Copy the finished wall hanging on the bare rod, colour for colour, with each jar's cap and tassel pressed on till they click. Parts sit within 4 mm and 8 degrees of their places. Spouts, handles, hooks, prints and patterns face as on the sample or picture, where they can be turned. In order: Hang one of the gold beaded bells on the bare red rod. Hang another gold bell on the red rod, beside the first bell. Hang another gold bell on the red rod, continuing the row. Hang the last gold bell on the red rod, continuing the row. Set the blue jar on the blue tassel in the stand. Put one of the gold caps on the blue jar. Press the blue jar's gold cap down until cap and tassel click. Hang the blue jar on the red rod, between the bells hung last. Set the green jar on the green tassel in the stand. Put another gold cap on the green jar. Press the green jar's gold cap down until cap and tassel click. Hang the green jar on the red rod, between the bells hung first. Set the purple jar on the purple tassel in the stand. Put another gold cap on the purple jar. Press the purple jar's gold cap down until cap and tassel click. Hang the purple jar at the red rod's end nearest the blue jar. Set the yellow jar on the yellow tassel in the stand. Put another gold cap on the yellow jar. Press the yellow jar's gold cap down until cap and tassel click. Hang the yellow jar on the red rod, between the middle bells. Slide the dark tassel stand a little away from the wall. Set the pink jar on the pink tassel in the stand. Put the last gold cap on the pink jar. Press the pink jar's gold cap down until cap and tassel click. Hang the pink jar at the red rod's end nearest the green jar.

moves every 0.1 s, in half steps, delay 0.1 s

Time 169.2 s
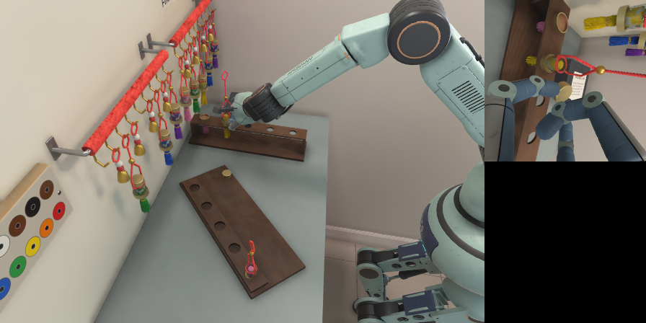C544 R495659473469561573539438568026t500484634i482489595m477515650e581565409

R462508527507506496500
R468512529
R479510520
R488510511
R494510506
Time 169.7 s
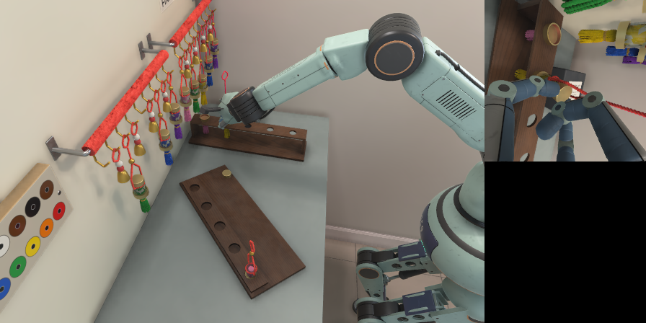C544 R488661479473559576540435564026t500484634i482489595m477515650e574575411

R496506502
R500502500
hold
hold
Rt500492503m497501500
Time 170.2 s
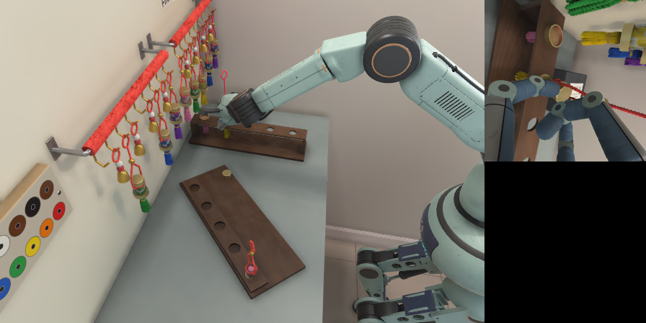C544 R488663479473559576540435564026t500484634i482489595m477515650e573576411

Rt500493502m496501499
Rt500493501m495500499
Rt500493501m496501499
Rt500496501m496502499
Rt500498501m498502499
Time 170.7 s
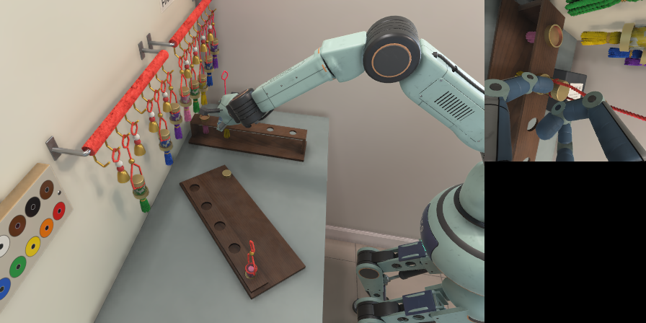C544 R488663479473559576540435564036t500474636i482489595m473515649e573576411

Rm499501499
Rm501500499
Rm501500499
Rt500501500
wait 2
R509498491t500499502
R516496484498500501500
R516494487497498504500
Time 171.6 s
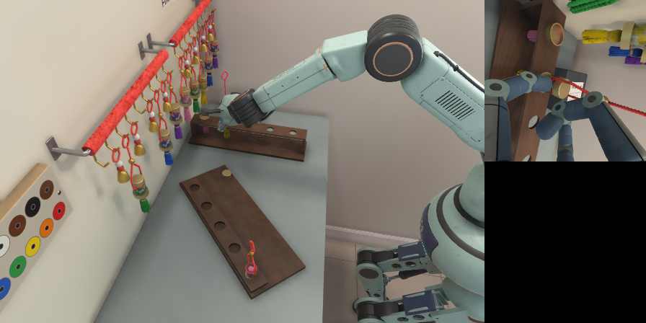C544 R489662478473559576540435565037t500473638i482489595m473516647e574576411

R511498494497496506500t500499501
R506498503495494512500
R505498509492490518500
R507498510488486525500
R510498510486484528500
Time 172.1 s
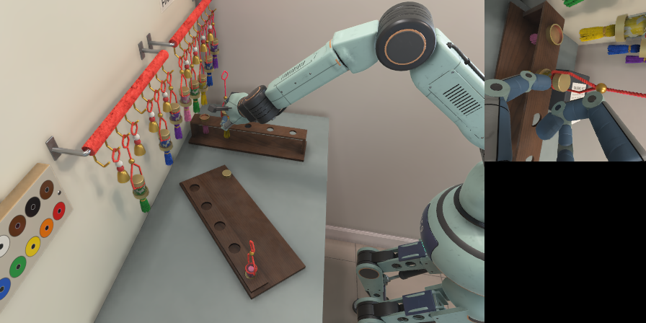C544 R491661478461559571543443570038t500472639i482489595m473516647e578570411

R508498511486484528500
R509498513486484528500
R508498511484484529500
R508500511486484528500
R507500510486484528500
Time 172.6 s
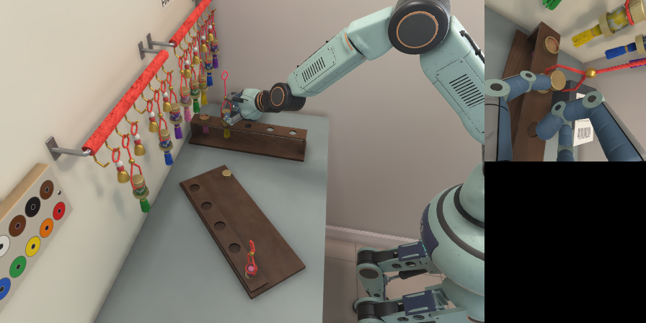C544 R493661481437554556544466583038t500472639i482489595m473516647e585564417

R506498511484482529500
R506498511484482529500
R507500508484482529500
R505502504488486525500
R503502505492490515500
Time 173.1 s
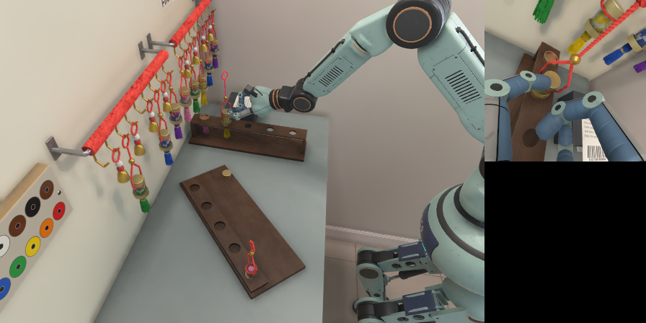C544 R494661483417541538537489592038t500472639i482489595m473516647e588565425

R493500513496494509500
R482500521497496506500
R480504522
R484510518
R490514507
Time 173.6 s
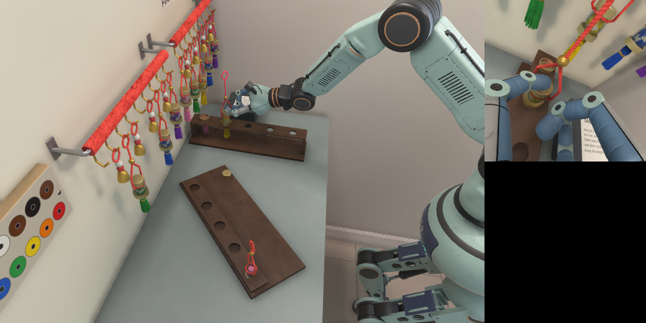C544 R491661487413537533533495594038t500472639i482489595m473516647e587570430

R492514502
R494518501
R494522501t500501497
R494528501t500499497
R496530500t500497498
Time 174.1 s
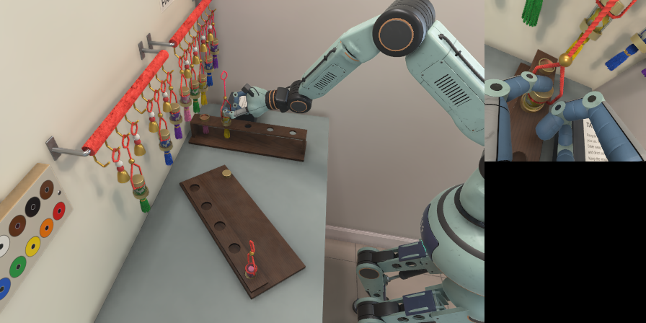C544 R489663487412535533533496594036t500474636i482489595m473516647e585573432

R498530501t500498497
Rt500499498
Rt500500499
Rt500501502
Rt500502505
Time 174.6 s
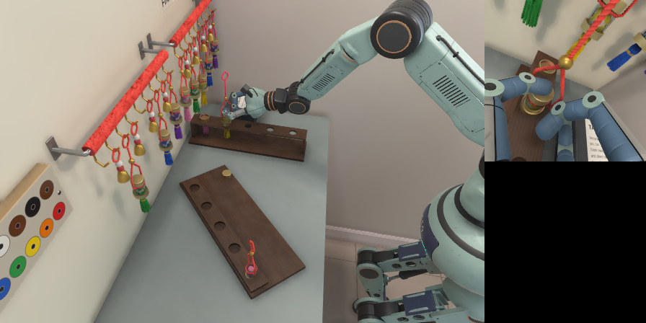C544 R488664488412535532533497594036t500475631i482489595m473516647e584574432

R504518500t500502507
R504506503t500501508
R502496504t500498507
R501484502t500495505
R510482493t500492502
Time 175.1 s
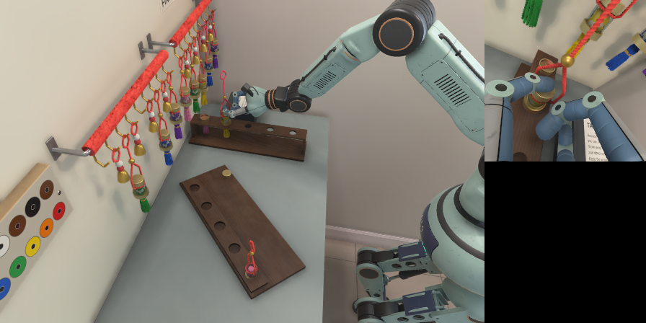C544 R489663487413537532533496594035t500476640i482489595m473516647e585573431

R520488482t500495500
R530496475504502498500
R532498471505502497500t500501500
R526500477505502497500t500501500
R511502487507502496500
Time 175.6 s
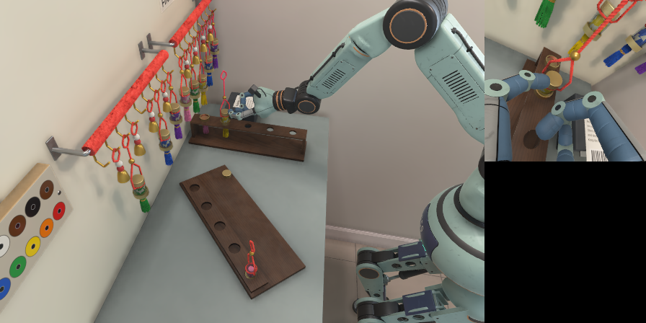C544 R495660482414537535534492594039t500471641i482489595m473516647e588567428

R502504492512504493500
R501506490518508490500
R503506485522510486500
R501508481525510484500
R502508483528512485500
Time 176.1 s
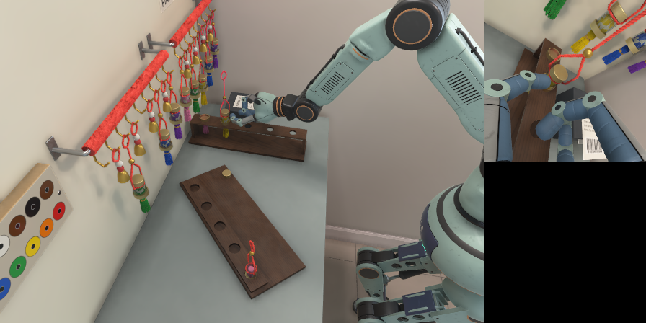C544 R497662479419538545538475589038t500471641i482489595m473516647e587565423

R504510482530512484500
R504510482527512483500
R505510484525512484500
R504508486521510489500
R501506490516506491500
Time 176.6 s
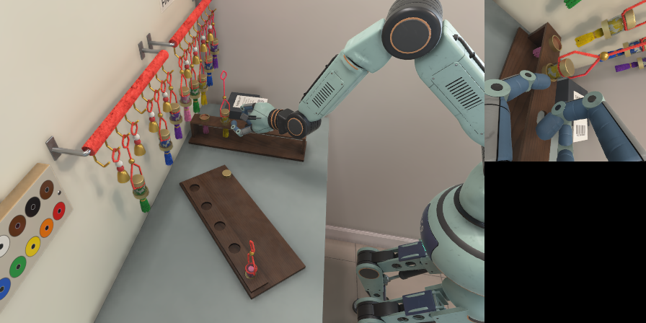C544 R498664475430535563541448575038t500471641i482489595m473516647e583567417

hold
hold
hold
hold
R485506510t500500499
R470512521502502499500
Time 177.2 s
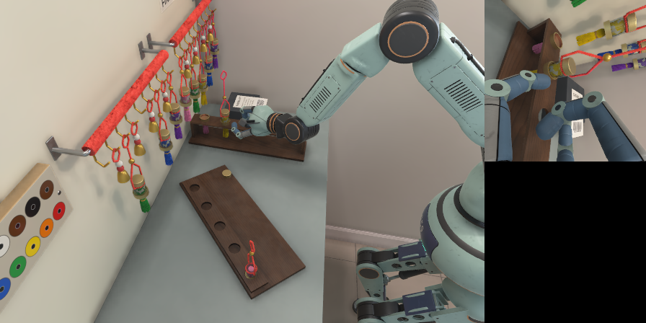C544 R498665474432534565541443572038t500471641i482489595m473516647e581568415

R460514526
R455514527500500500500t500501499
R462510525
R473506517t500501499
R486502508t500501499
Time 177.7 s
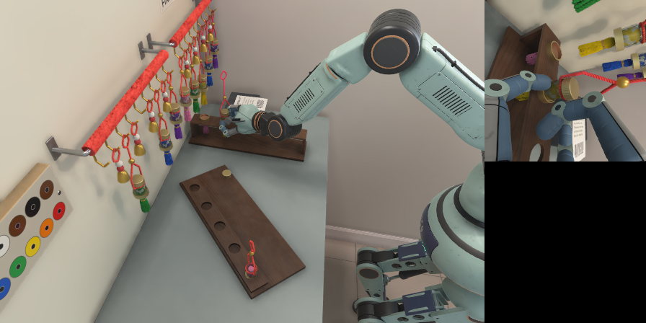C544 R488668481433534566541443571038t500472639i482489595m473516647e576576418

Rt500501499
Rt500501499
hold
Rt500507499m504497501
Rt500507499m503498501
Rm504498501
Rm505497500
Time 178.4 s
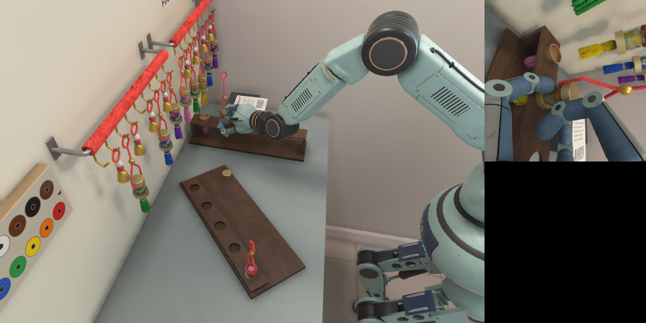C544 R486668482433534566541443571032t500478637i482489595m475515648e576577419

Rm506497500
Rm506496499
Rt500501499m507496498
Rt500500499m506495498
hold
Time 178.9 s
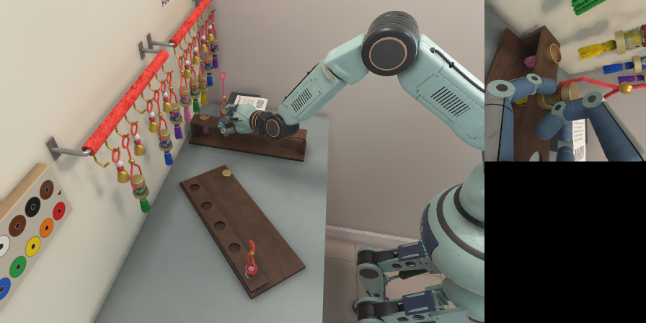C544 R486668482433534566541443571027t500479637i482489595m480513648e576577419

Rt500500499m505496498
R500502500t500502499
Rt500503498
hold
R500498500
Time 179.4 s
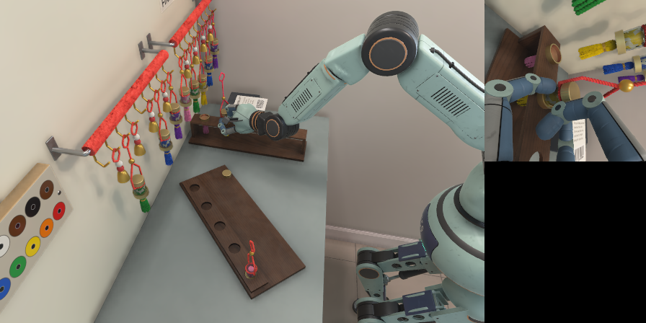C544 R486668482433534566541443571027t500479636i482489595m481512648e576577419

R500486500
R500470500
R500448500
R500428500
R499418498
